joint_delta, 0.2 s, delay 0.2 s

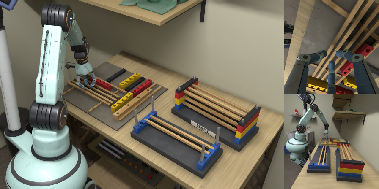R joints -36 20 114 -10 39 42, 336 259 76, 0 -1 -100, 100 3 0, 28, tips 0 -22 147, 19 11 147, -19 11 146. Torso joints 220. Base. Camera -426 -884 1033, 57 55 -61, 67 -74 -4

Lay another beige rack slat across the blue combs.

R505527516499456500499t500500499i499500500m500500500 B500500500
